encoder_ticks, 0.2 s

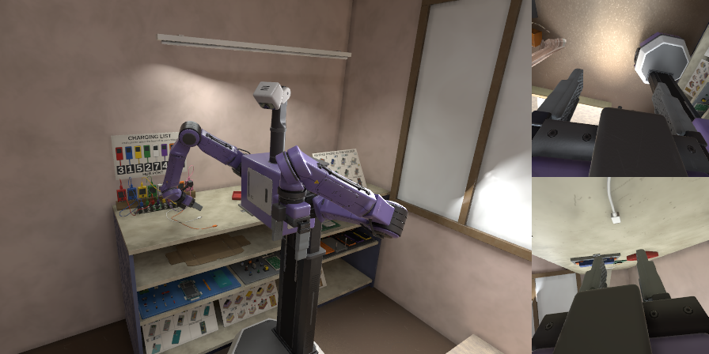R joints 128 7 -29 115 141 63 132, 227 -488 75, -73 -25 -64, 32 -95 0, 42. L joints 70 105 145 116 37 165 124, 308 463 349, 0 0 -100, 0 -100 0, 94. Torso joints 752. Base. Camera 736 1039 753, -50 -81 -30, -86 51 4
3510,2127,1714,3353,3656,2769,3553,42,2840,3239,3692,3364,2466,3922,3459,94,752,0,0,2048

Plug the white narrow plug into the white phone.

3476,2146,1728,3334,3664,2750,3574,42,2840,3240,3692,3364,2466,3922,3459,94,752,0,0,2048
